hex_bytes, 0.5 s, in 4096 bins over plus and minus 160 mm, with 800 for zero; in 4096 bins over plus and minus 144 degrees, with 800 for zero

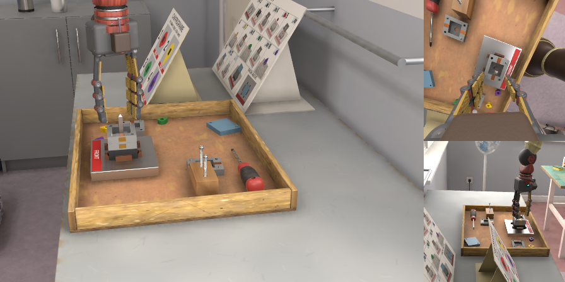R -189 381 1043, 0 100 0, -85 0 -53, 54. Base. Camera 494, 0 40 92, 100 0 0

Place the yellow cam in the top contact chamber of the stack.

3EF6BB8077FD8004DBB71800800800
